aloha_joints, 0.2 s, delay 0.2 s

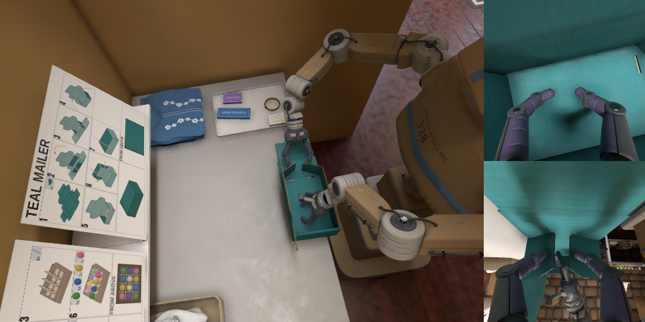R joints 73 43 -94 80 -39 29 -47, 436 -154 847, 2 77 -64, -100 3 0, 44, tips 0 -36 146, 0 24 146. L joints 92 -4 -118 81 -55 -18 -107, 463 31 819, 39 -10 -92, -21 -98 1, 33, tips 0 25 146, 0 -24 146. Torso joints 490. Base. Camera 648 360 1942, 1 -46 -89, -99 14 -9
[1.605, -0.061, -2.058, 1.414, -0.954, -0.306, -1.872, 0.26, 0.000, 0.025, 0.146, 0.000, -0.024, 0.146, 1.266, 0.749, -1.637, 1.390, -0.686, 0.507, -0.827, 0.35, 0.000, -0.036, 0.146, 0.000, 0.024, 0.146, 0.490, 0.000, 0.000, 0.000]

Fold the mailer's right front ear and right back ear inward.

[1.580, -0.053, -2.072, 1.401, -0.928, -0.302, -1.891, 0.40, 0.000, 0.024, 0.146, 0.000, -0.042, 0.151, 1.255, 0.696, -1.619, 1.403, -0.677, 0.451, -0.785, 0.37, 0.000, -0.037, 0.146, 0.000, 0.031, 0.147, 0.490, 0.000, 0.000, 0.000]
